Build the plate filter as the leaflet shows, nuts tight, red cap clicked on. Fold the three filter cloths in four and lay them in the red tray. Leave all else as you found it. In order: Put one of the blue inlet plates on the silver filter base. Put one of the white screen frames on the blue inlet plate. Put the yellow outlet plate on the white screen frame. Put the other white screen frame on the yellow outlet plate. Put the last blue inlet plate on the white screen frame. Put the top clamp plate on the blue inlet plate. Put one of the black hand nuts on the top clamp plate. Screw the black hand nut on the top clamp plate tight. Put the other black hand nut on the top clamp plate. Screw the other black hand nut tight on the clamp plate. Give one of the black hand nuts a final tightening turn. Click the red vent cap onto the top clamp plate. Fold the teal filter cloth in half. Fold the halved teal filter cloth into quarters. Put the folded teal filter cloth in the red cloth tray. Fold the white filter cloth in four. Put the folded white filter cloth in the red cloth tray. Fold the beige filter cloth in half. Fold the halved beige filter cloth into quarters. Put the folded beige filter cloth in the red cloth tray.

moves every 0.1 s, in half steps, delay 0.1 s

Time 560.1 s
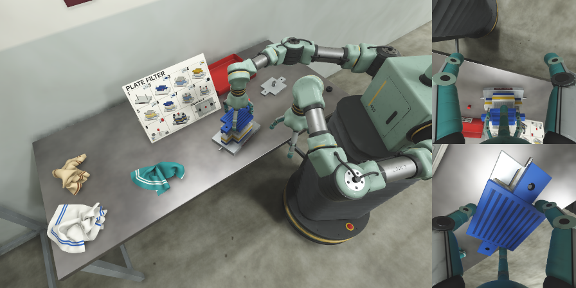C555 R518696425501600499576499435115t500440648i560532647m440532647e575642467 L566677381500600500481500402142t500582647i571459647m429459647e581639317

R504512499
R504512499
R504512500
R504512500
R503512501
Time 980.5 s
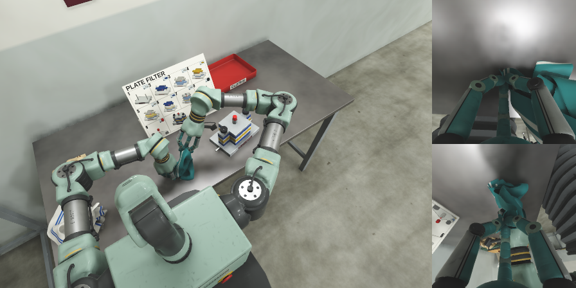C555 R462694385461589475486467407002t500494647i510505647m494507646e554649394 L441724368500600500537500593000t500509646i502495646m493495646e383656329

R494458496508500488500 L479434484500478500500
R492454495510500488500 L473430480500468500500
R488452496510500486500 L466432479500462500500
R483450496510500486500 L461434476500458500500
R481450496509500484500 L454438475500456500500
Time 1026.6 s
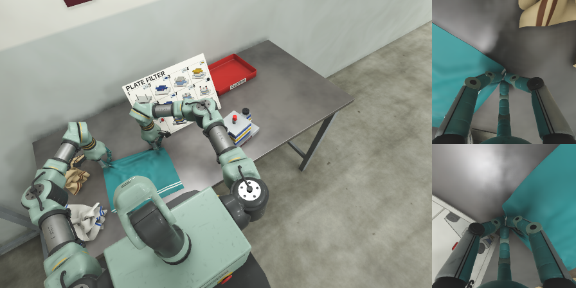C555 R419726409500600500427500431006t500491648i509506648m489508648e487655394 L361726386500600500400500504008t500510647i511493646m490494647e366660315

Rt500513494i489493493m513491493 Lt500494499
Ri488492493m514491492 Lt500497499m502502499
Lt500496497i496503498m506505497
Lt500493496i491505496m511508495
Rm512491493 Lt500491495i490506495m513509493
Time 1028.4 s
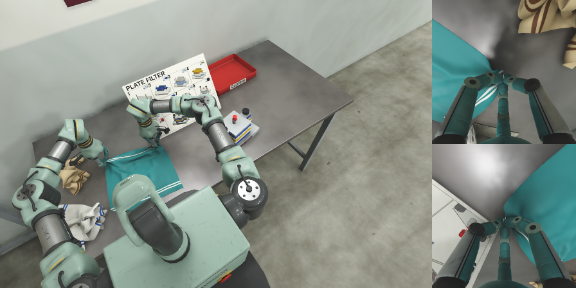C555 R419719409501600500433500425002t500494647i507506646m492506646e487651394 L361719384500600500400500501000t500506646i508496643m493494646e363656313

R511428489500468500500 L519426459500490500500
R511434489500470500500 L522436457499492498500
R511444489500474500500 L521446460499492498500
R512456491500478500500 L521458464
R510468492500484500500 L517468472500496500500
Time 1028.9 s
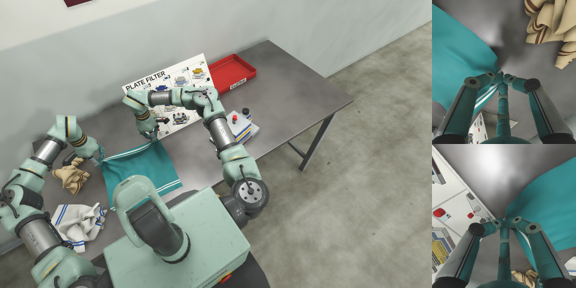C555 R421706407500600500451500413002t500494647i507506646m492506646e490641395 L365706376500600500400500495000t500506646i509496643m493494646e356648305

R509480495 L512480481
hold
hold
hold
hold
hold
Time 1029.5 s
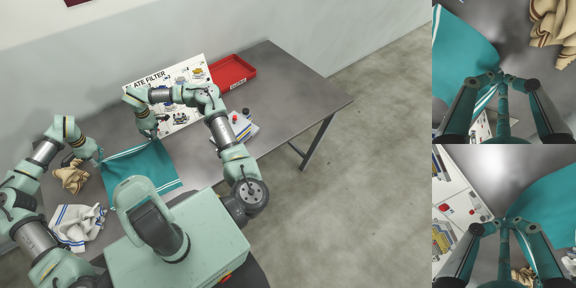C555 R422704407501600500454500411002t500494647i507506646m492506646e491639395 L366704374500600500400500494000t500505646i509496643m493494646e355647304

hold
hold
hold
hold
Lm533519466
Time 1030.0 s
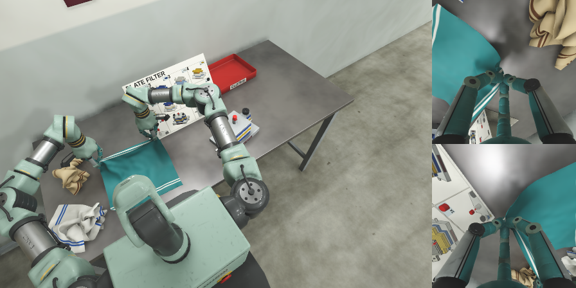C555 R422704407501600500454500411002t500494647i507506646m492506646e491639395 L366704374500600500400500494000t500505646i510497643m494497645e355647304

hold
hold
hold
R501498497500498500500
hold
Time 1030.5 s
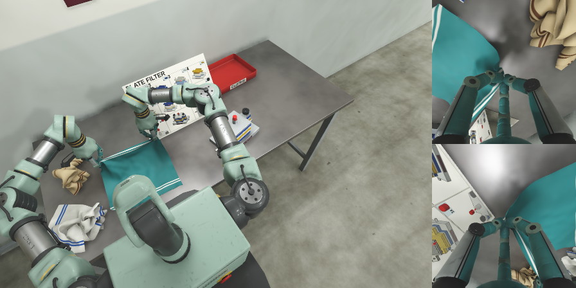C555 R422704407501600500454500411002t500494647i507506646m492506646e491639395 L366704374500600500400500494000t500505646i510497643m494497645e355647304

hold
hold
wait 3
R506488493 L505488492
R510478488 L510476486
R516462479 L516460475
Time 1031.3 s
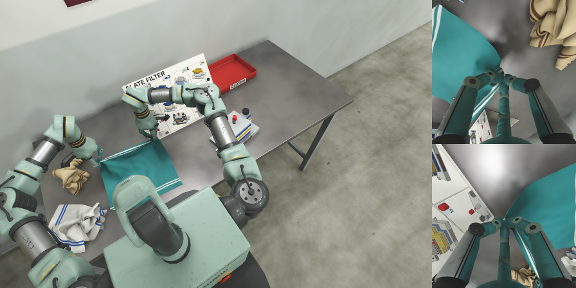C555 R422703406501600500455500411002t500494647i507506646m492506646e492639395 L367703373500600500400500494000t500505646i510497643m494497645e354647303

R521450471 L524448467
R524438463 L529438459
R527430460 L533432453
R530428456 L535428450
R532428454 L536428448
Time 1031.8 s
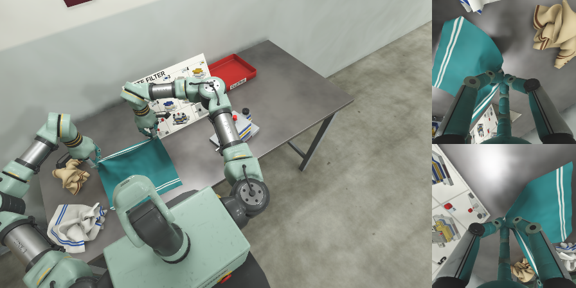C555 R425693401500600500455500411002t500494647i507506646m492506646e495633396 L371693367500600500400500494000t500505646i510497643m494497645e352642299

R535428450 L536428448
R535430450 L535428446
R536430448 L537430445
R536432448498498501500 L536430443
R537430445 L538430443
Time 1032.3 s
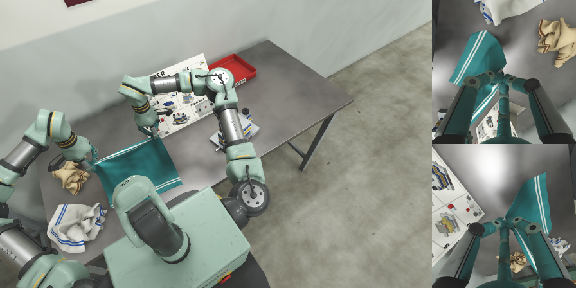C555 R432680392500600500455500411002t500494647i507506646m492506646e501625395 L378680357500600500400500494000t500505646i510497643m494497645e350634294

R537430445 L538430443
R539428445 L538428443
R539428445 L540426442
R540426442 L539426440
R542428441 L539428440
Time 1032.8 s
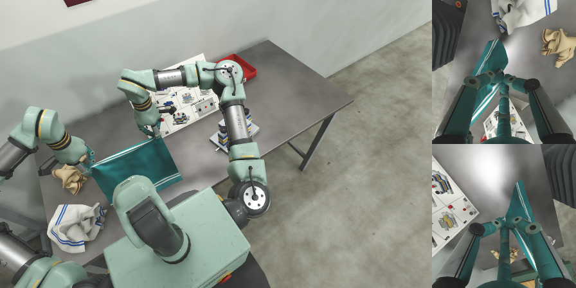C555 R439666381500600500456500410002t500494647i507506646m492506646e507617394 L385666346500600500400500494000t500505646i510497643m494497645e349626289

R543430439 L539432438
R543436439 L540436438
R542444437 L542442437i468516473
R543452434 L543450434e502482489
R545460434 L545460434e501488491
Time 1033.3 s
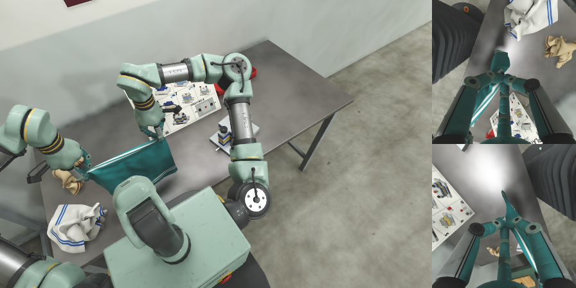C555 R447653369500600500456500410002t500494647i507506646m492506646e513608390 L393653333500600500400500494000t500505646i509497643m494498645e350617283

R548468430 L547468431
R548474428 L548474428
R549478426 L549478426
R552480423 L550482423
R552484423 L551484421
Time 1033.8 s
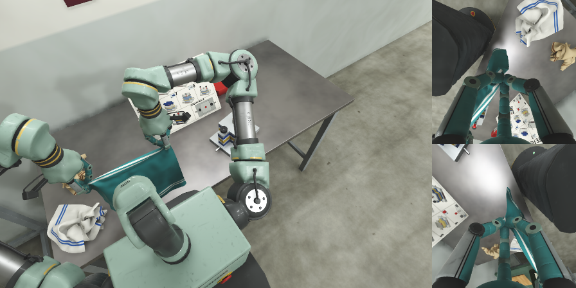C555 R455648356500600500456500410002t500494647i507506646m492506646e515605389 L401648321500600500400500494000t500505646i509497643m494498645e350616282

R550488428 L547488427
R544492436 L543490434
R536494448 L534494449
R527496460 L526496460
L516498475
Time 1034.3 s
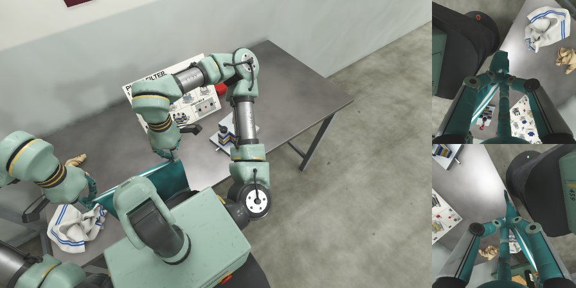C555 R464646344500600500456500410002t500494647i507506646m492506646e515603388 L410646308500600500400500494000t500505646i510497643m494497645e351615284

R508498486
R504498494
hold
hold
hold
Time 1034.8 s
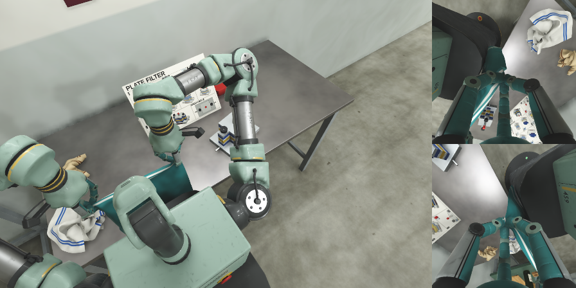C555 R465646342500600500456500410002t500494647i507506646m492506646e515603388 L411646306500600500400500494000t500505646i509498643m494497645e351615285

B497500500
B487500500
B473500500
B465500500
R511494483503500501500 B470500500
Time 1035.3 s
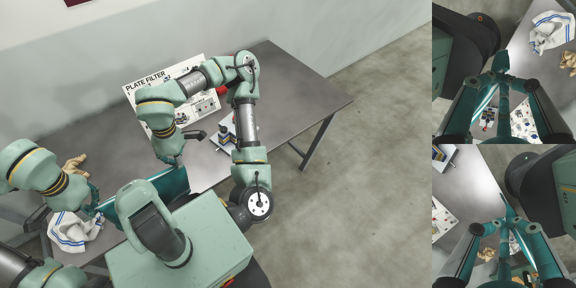C555 R469647335500600499456499410002t500494647i507506646m492506646e520603381 L415647299500600499400500494000t500505646i509498643m494497645e356615278

R505496492 B484500500
hold
hold
hold
hold
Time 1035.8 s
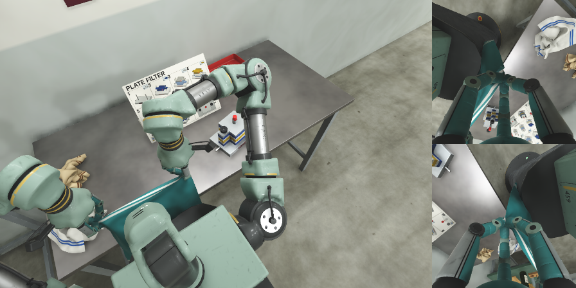C555 R472647332500600499455500410002t500494647i507506646m492506646e522603377 L417647296500600499400500494000t500505646i509498643m494497645e358616274

hold
hold
hold
hold
hold
